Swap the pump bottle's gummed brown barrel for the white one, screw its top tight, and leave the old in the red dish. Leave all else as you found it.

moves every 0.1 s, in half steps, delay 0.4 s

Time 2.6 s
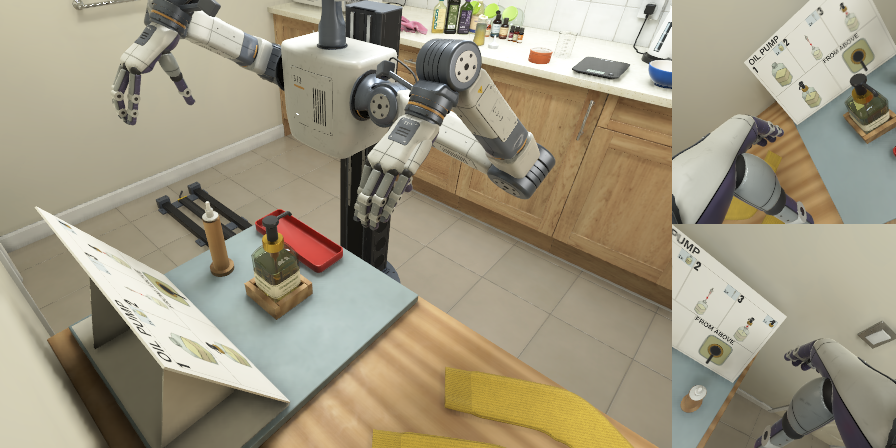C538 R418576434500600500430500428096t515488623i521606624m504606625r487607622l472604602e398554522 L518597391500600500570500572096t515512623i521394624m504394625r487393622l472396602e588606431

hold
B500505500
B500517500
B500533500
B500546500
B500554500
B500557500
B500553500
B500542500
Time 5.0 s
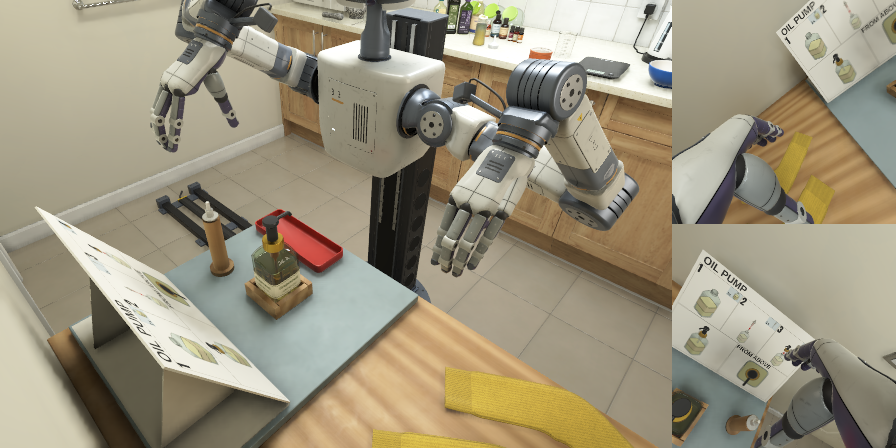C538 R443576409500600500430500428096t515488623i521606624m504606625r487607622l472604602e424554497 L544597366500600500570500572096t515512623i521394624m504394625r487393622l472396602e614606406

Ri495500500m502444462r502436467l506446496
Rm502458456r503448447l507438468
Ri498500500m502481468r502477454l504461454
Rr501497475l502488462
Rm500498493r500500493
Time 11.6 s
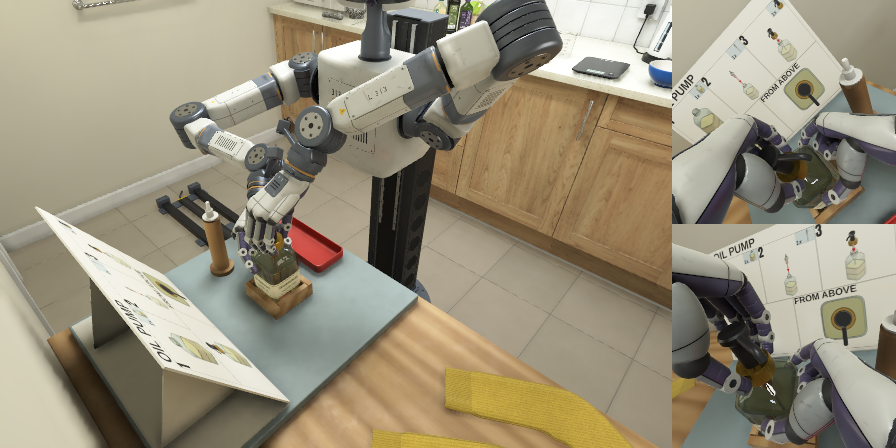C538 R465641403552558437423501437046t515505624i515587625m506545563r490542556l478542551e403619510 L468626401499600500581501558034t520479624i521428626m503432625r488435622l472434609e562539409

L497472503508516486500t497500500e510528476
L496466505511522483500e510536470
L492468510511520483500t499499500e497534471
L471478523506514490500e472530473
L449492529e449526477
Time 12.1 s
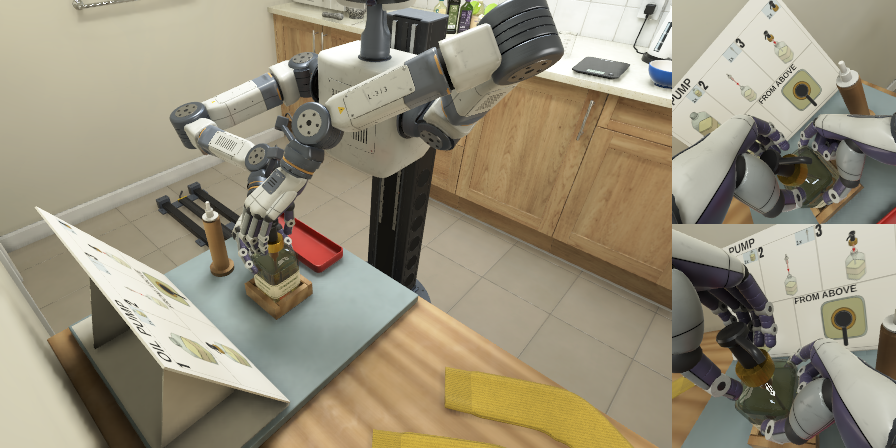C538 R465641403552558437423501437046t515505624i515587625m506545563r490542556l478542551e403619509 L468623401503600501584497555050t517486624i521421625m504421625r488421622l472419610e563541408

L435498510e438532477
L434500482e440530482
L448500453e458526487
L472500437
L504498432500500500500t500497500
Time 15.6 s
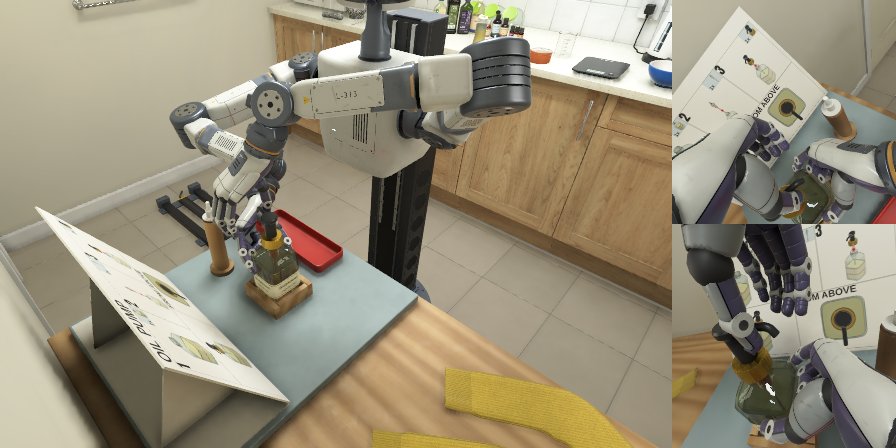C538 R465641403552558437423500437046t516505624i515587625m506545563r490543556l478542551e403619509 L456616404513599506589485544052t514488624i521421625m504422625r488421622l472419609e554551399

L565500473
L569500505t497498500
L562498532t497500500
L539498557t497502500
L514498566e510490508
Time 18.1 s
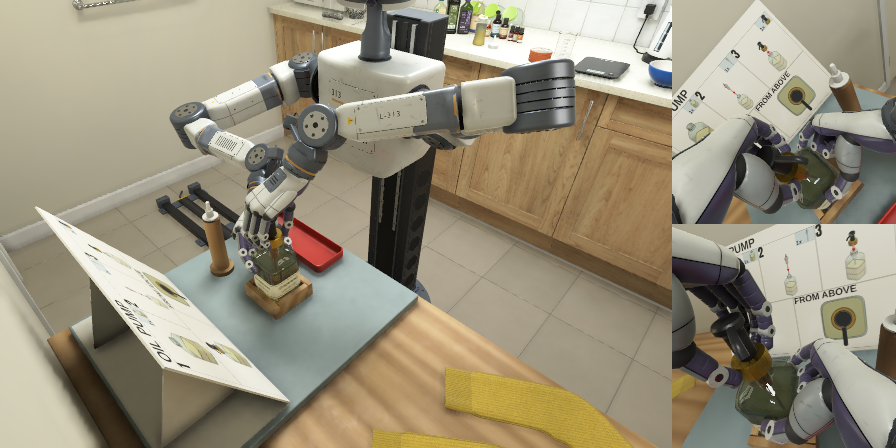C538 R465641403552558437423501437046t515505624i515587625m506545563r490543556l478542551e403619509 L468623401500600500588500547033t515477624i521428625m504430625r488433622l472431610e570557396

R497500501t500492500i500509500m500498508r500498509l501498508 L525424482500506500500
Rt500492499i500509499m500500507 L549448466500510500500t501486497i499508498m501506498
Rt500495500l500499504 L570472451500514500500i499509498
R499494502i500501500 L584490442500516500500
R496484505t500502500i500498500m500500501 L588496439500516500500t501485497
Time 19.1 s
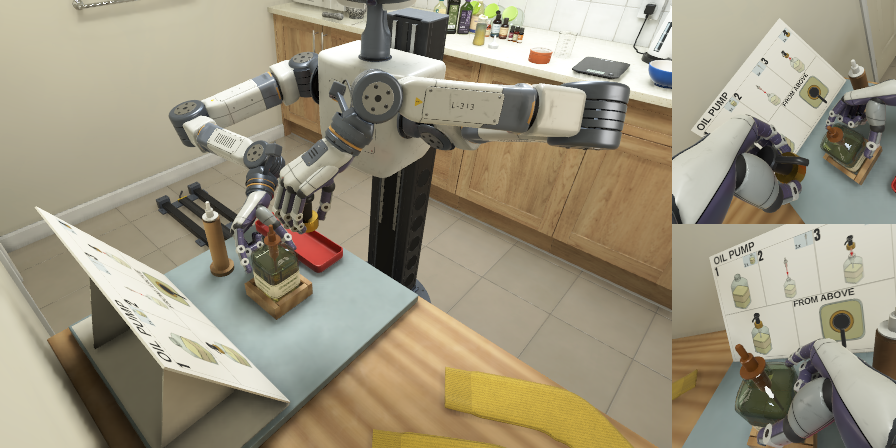C538 R464639404552558437423500437056t515498624i515595625m506544574r490540566l479539559e402618510 L488604387499600499594501535033t515477624i521428625m504430626r488435622l472433610e591565399

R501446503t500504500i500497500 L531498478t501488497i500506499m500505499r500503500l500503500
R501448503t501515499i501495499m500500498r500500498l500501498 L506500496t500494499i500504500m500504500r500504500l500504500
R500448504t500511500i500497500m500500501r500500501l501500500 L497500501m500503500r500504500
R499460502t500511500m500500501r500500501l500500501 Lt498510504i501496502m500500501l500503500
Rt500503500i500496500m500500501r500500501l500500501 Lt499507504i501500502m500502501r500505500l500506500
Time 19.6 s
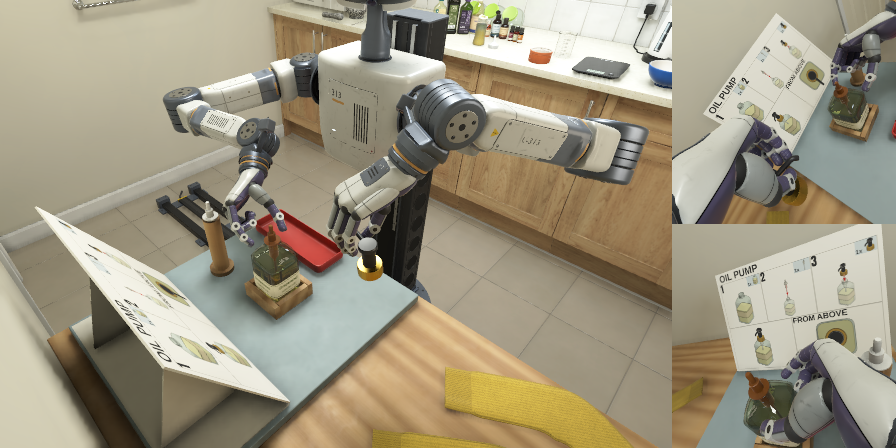C538 R462627407552558437422501437040t515504625i515574625m506544574r490540566l479539559e400610512 L508602373499600500598501521009t516462621i520438623m504437624r488435622l472433610e605581401

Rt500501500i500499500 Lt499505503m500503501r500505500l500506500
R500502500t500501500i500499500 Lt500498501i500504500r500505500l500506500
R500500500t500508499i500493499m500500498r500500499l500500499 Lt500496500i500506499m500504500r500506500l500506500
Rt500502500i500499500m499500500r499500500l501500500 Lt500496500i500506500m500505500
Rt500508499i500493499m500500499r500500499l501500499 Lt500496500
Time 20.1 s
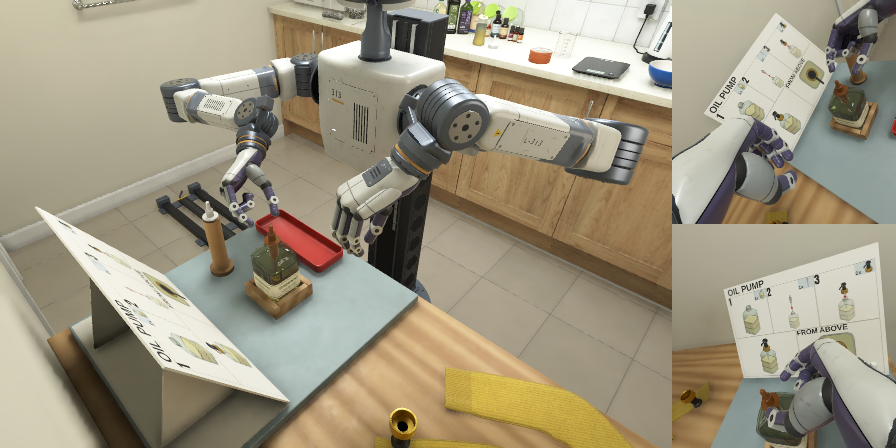C538 R462617407552558437423501437023t516519624i516571625m506543574r490540566l479539560e399603512 L508602373499600500598501521011t515465624i521438626m504440625r488442622l472440610e605581401

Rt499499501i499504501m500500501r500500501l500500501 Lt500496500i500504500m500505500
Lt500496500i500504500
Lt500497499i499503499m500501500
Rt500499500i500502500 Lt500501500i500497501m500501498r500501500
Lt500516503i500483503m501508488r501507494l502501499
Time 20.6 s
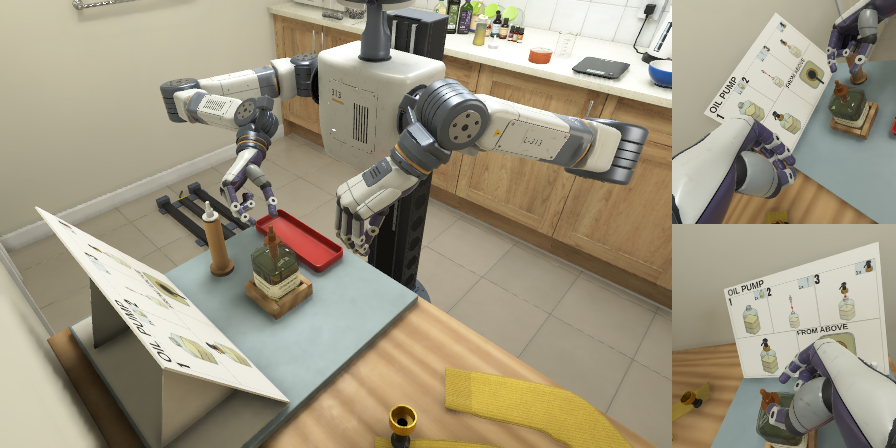C538 R462617407552558437423501437015t516525624i516566625m506543573r490540565l479539559e399603511 L508602373499600500598501521000t515460624i521446626m504446625r488449622l472447610e605581401

Lt500529503i499463502m502513469r503516476l508512488
Lt501540501i496459499m502509461r503514456l510518469
Lt501538497i496465496m501499464r501504454l505512456
Lt500527496i495479495r500497472l500501464
Lt499515496i497490497
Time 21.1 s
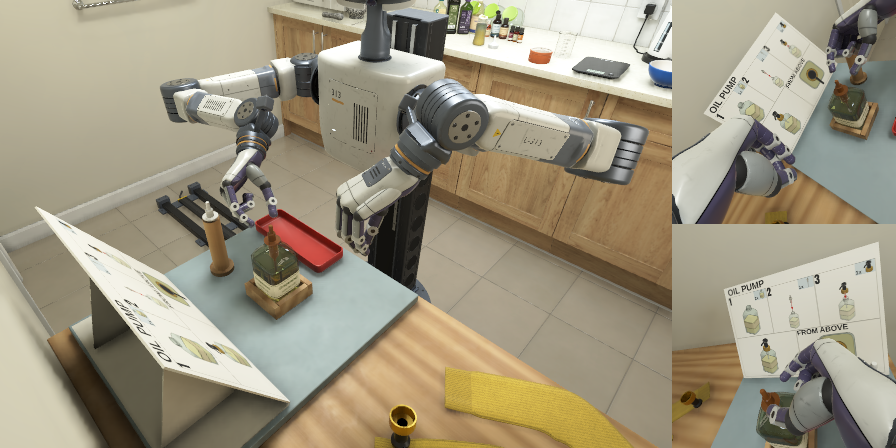C538 R462617407552558437423501437019t515523625i515571625m506543574r490540566l478539560e399603511 L508602373499600500598501521005t515466626i521438628m505454618r488453618l473448609e605581401

Lm500499497r500499498
Lr500498497l500499498
Lt500495501i500503501
L506506492493508501500t500483502i500512502
L513514479486518503500
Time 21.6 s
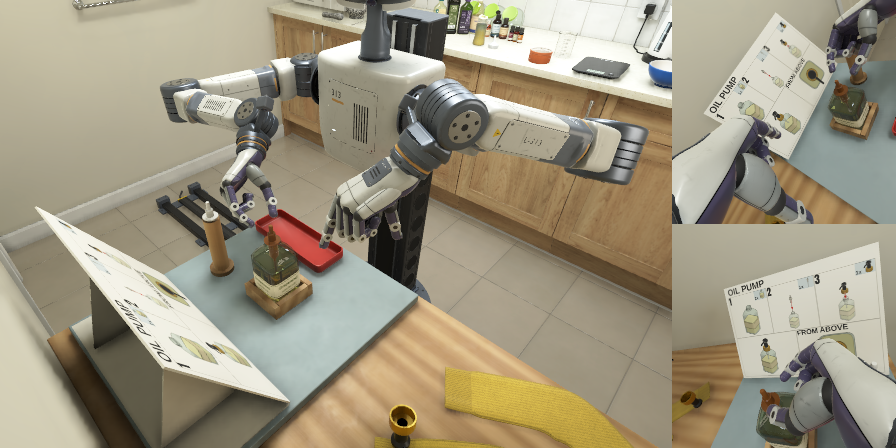C538 R462617407552558437423501437019t515523625i515571625m506543574r490540566l478539560e399603511 L508602373499600500598501521070t515511623i515394624m506457576r491462569l479461561e605581401

R500500500 L524526467476532505500t500487500i500514500
L532534455467542508500t500491500i500511500
L536538448461548510500t500496500i500509500
L537540446459550509500t500496500
L536540448459550509500t500495500i500503500r499500499l500500499
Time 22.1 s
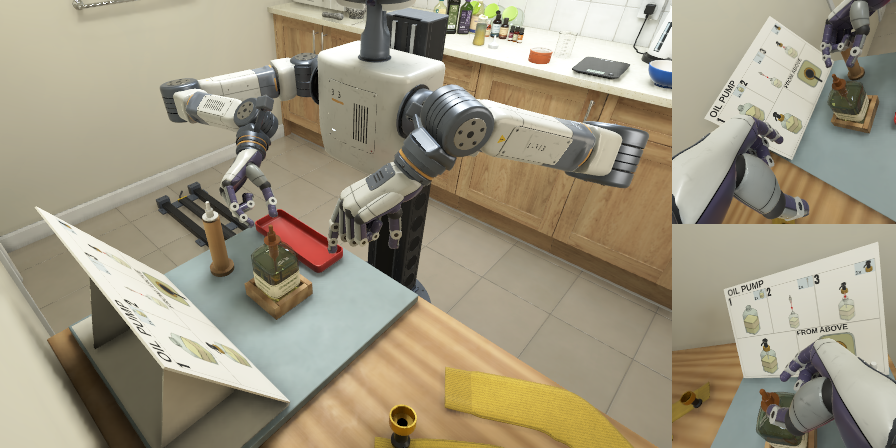C538 R462617407552558437423501437019t515523625i515571625m506543574r490540566l478539560e399603511 L509604371498600493599503513051t515497625i515406626m506456574r491460566l479461560e606583402

L535540445459550509500t500500499i500501500r499500500l500501500
L537540446459550509500t500497500i500505500r500500499l500500499
L538540444458552509500t500501500i499500500r500499500l500500501
L538542444458552509500i500499500
L536542443459550509500
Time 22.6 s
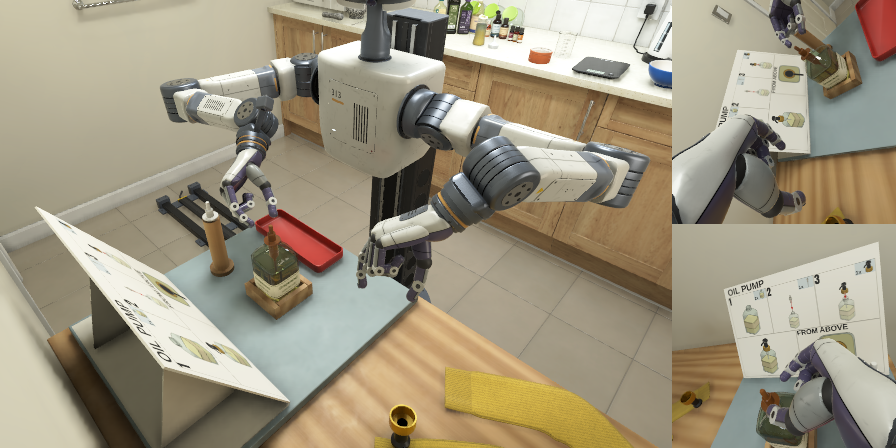C538 R462617407552558437423501437019t515523625i515571625m506543574r490540566l478539560e399603512 L518614356481592465594508468037t515489625i515417626m506456574r490460566l479461559e613594405

L534552445462548508500t500501500
L529562449465542507500
L518574462474530505500l500500499
L505580476486516503500
L496570488
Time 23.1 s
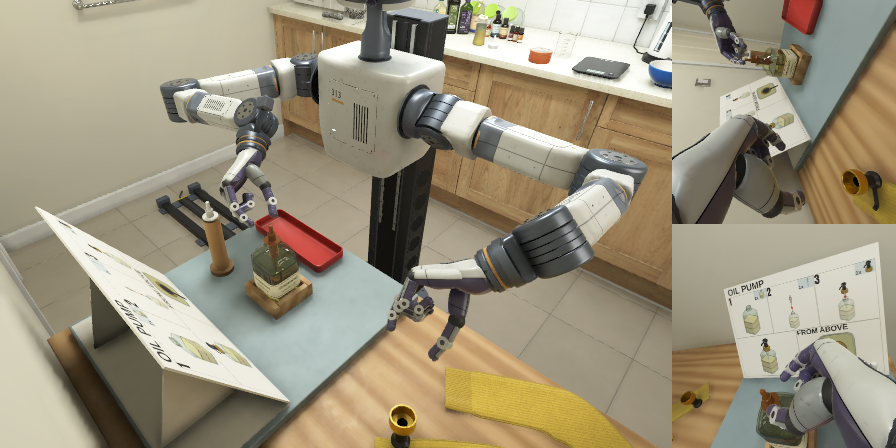C538 R462617407552558437423501437019t515523625i515571625m506543574r490540566l478539560e399603512 L526623342454573449571496430037t515489625i515417626m506456574r490459566l479461560e615599407

L496554494
L496530498
hold
hold
hold
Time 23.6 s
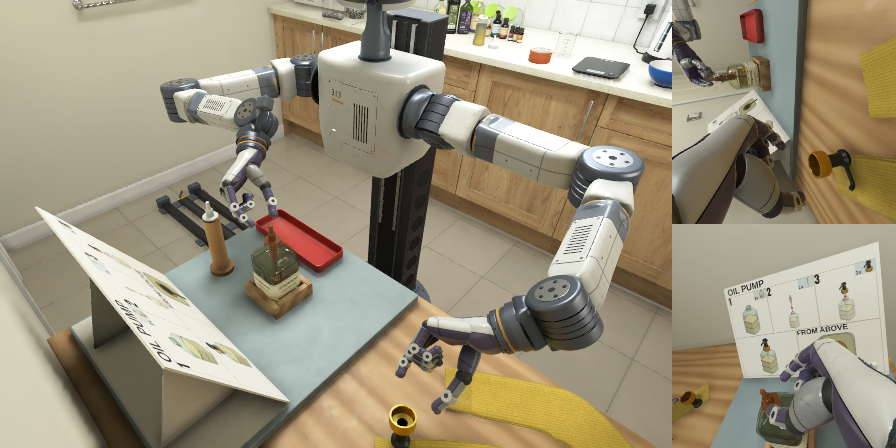C538 R462617407552558437423501437019t515523625i515571625m506543574r490540566l478539560e399603512 L528641334442564449557487419038t515490625i515417626m506456574r490459566l478461559e613597405

L497508497501498498500
L492518494
L485532489501496498500
L481538488501494498500
L483536489501494498500
L487528490t500495500i500504500
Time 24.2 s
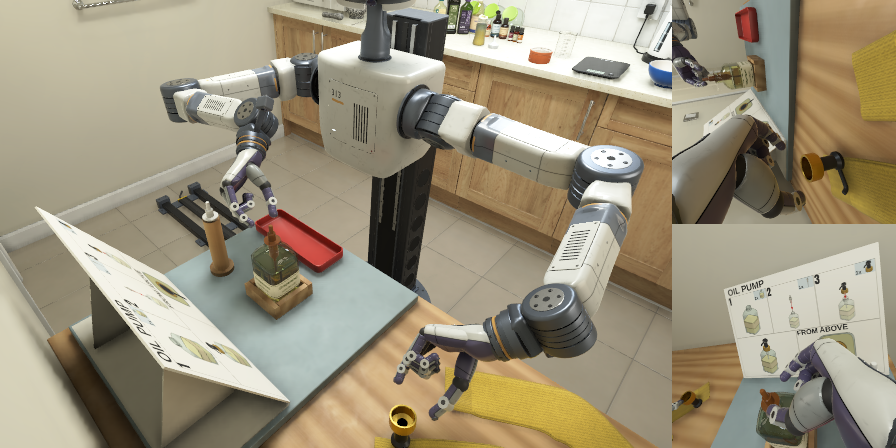C538 R462617407552558437423501437019t515523625i515571625m506543574r490540566l478539560e399603512 L528644334443564448558487420038t515490625i515417626m506456574r490459566l478461559e612596404

L492520493
L494512493i500504500
Lt500496500i500505500
Li500505500
Lt500496500i500505500
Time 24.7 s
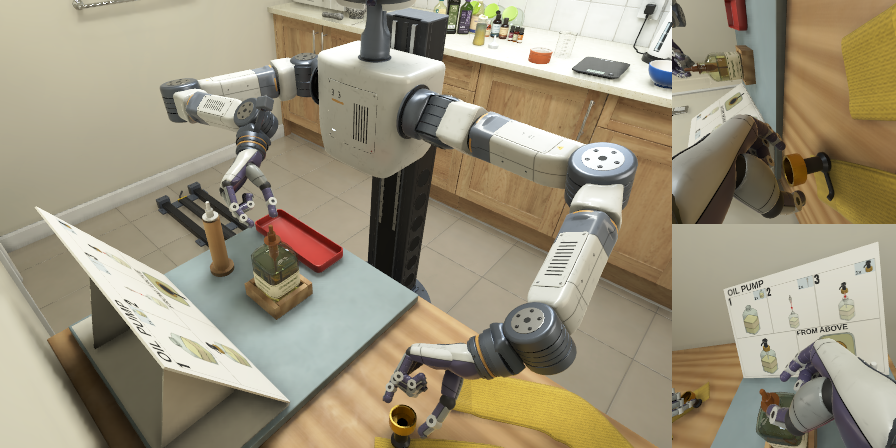C538 R462617407552558437423501437019t515523625i515571625m506543574r490540566l478539560e399603512 L524652331446565447561486422037t515489625i515417626m506456574r490459566l478461559e607594400

Lt500496500i500506500
Lt500496500i500506500
Lt500496500i500506500
Lt500498499i500503499
Lt501491498i501509498m500500498r500500498l500500499
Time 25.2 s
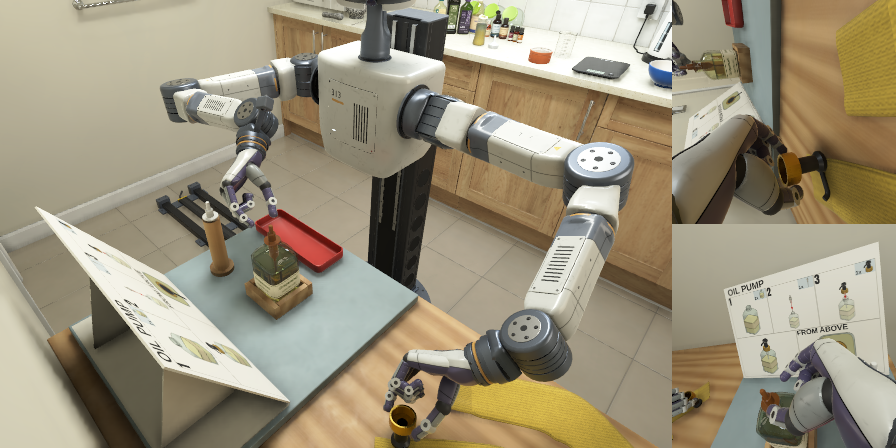C538 R462617407552558437423501437019t515523625i515571625m506543574r490540566l478539560e399603512 L524654330446565447561486422027t515483625i515425626m506457574r490459566l478461559e605593399

Lt501484497i502515496m500500497r500500497l501500497
L500492500t501482496i502517495m500500497
L499476502t501482496i502517495m500500497r500500497
L493456512503498499500m500500497r500500497l501500498
L483438532507496499500m500500497l501500498
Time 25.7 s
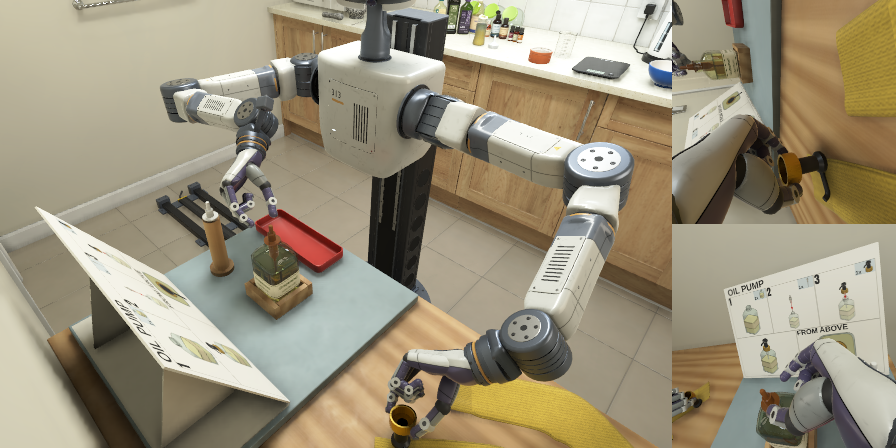C538 R462617407552558437423501437019t515523625i515571625m506543574r490540566l478539560e399603512 L523654331446565447561486422022t515480624i515429625m506457574r490459566l478461559e605593399

L475440544519486497500m500500497r500500497l500500498
L474460543535474493500m500500497l500500498
L477482536547464491500
L476494531553460492500m500500497r500499497l500499498
L476496531554458490500
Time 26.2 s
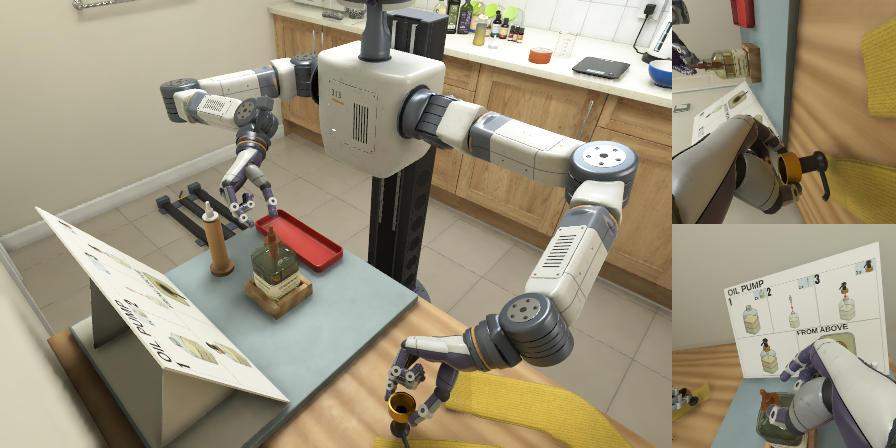C538 R462617407552558437423501437019t515523625i515571625m506543574r490540566l478539560e399603512 L522646333447567447562488422021t515479624i516430625m506456569r490460561l479461555e608593401

L476496531554460490500
L479496530554460490500m500499498r500499499l500499499
L480498528554458490500
L480498528554458490500
L480498528553458492500r499499499l500499499
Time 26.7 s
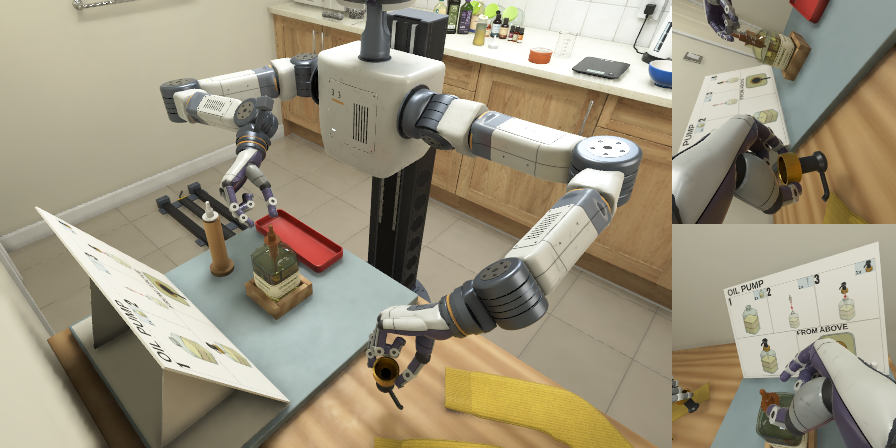C538 R462617407552558437423501437019t515523625i515571625m506543574r490540566l478539560e399603512 L516641343466587465582509444021t515479624i516430625m506456564r490459557l479460552e607590401

L480498528553458492500
L480500528554458490500
L480502528554460490500
L482502527554460490500e490500494
L484502528554458490500e495506496
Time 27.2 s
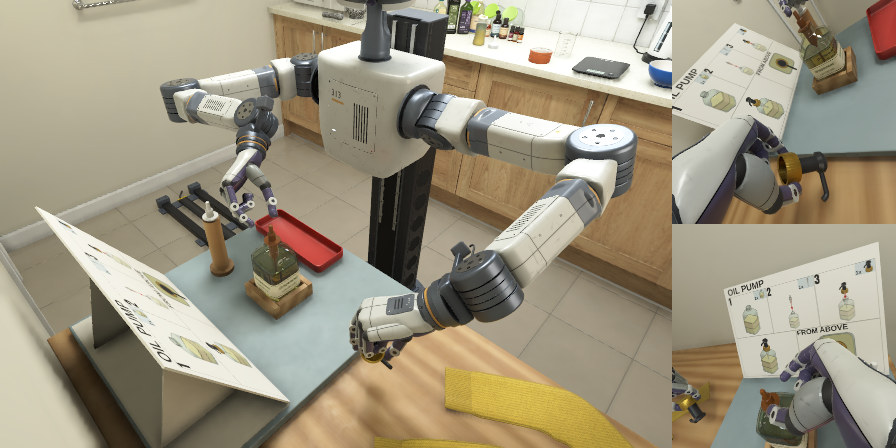C538 R462617407552558437423501437019t515523625i515571625m506543574r490540566l478539560e399603512 L512641352481598500597519484021t515479624i516430625m506455563r490458556l478459551e603584399

L486502529554458490500e501510498
L482510534551460491500e501510498
L480522537546466493500
L476538542535474495500
L477554545519486497500
